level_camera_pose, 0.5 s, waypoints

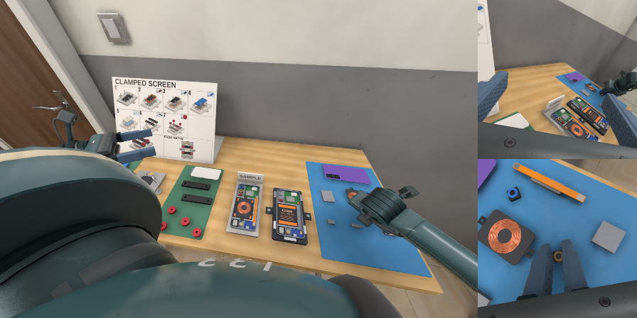R 413 492 265, 49 81 33, 55 1 -84, 13. L -234 262 345, 89 7 45, 46 -17 -87, 110. Base. Camera 512, 0 68 73, 100 0 0
R603623316549581533555501416013 L442566336589507545546483413110 B500500500

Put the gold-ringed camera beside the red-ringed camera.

R592615319544581538565500424010
